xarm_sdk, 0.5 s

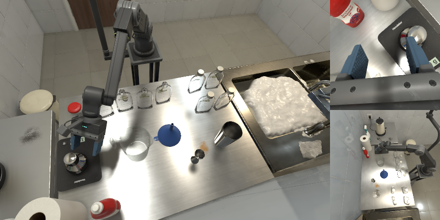R 586 -335 187, 60 -36 -71, -52 -85 0, 66. Camera 829 -180 770, -47 22 -86, 29 95 9
arm.set_servo_cartesian([586.2, -335.1, 186.7, 180.0, -44.5, -31.3])
arm.set_gripper_position(600)

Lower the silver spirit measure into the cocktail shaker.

arm.set_servo_cartesian([620.1, -213.7, 214.4, 179.6, -43.0, -20.3])
